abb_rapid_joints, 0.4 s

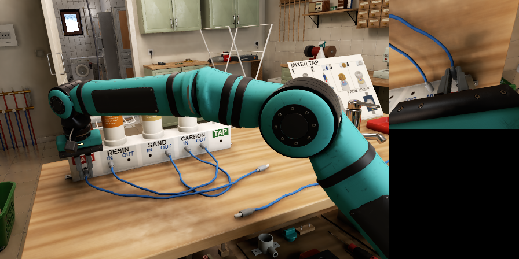R joints -57 35 59 -6 79 42, 600 795 43, 16 4 -99, -28 96 0, 13. Base. Camera -196 543 398, 95 -8 -30, -10 -99 -6
MoveAbsJ [-57.3,35.1,58.7,-6.4,78.9,41.9], vmax, fine, tool0;
g_MoveTo 13.4;
Set_base [0.0,0.0,0.0];

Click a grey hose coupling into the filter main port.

MoveAbsJ [-56.5,37.0,55.5,-6.2,80.1,40.8], vmax, fine, tool0;
g_MoveTo 0.1;
Set_base [-0.1,0.0,0.0];
